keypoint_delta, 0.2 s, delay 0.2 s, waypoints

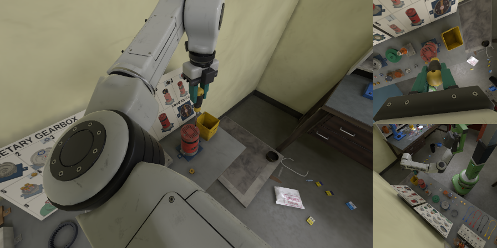R 41 308 362, 0 100 0, 84 0 54, 31. Base. Head -6 52. Camera 652, 0 79 62, 100 0 0

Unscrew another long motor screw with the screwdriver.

R500508500533499487467499512 B500500500 E498500
